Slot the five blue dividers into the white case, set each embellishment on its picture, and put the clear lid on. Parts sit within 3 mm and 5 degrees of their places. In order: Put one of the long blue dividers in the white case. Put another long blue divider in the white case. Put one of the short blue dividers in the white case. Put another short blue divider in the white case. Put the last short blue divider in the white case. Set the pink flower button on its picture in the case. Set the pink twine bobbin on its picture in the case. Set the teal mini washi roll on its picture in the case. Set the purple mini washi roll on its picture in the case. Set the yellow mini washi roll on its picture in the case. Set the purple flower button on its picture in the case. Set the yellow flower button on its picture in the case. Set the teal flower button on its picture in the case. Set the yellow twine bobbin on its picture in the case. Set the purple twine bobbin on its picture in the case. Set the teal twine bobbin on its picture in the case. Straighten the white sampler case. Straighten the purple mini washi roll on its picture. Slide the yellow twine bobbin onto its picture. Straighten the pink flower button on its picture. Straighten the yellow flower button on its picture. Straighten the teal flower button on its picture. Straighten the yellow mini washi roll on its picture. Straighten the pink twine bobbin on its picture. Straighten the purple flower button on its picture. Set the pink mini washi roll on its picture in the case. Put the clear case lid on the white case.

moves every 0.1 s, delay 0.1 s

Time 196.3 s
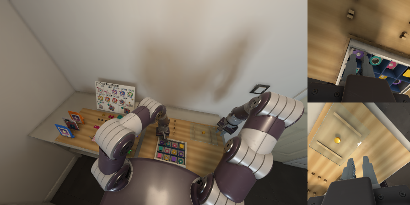C548 R613675332500600500562500421019e587562298 L513704336500600490600500502014e493585315

L498499514493482499500
L498499514494482498500
L499499514494483498500
L499499514494483498500
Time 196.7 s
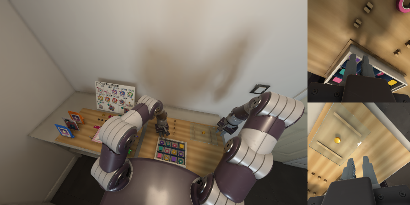C548 R613675332500600500562500421019e587562298 L513704341505598483597500525014e491588320

L499499515494483498500
L499499515494483497500
L499499515494482496500
L500499515494482496500
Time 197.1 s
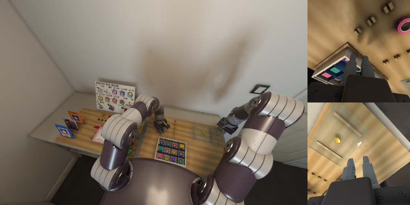C548 R613675332500600500562500421019e587562297 L513704349515596475586500552014e486592327

L500499515495483496500
L500499515495483496500
L500498516495482495500
L500498516496482494500
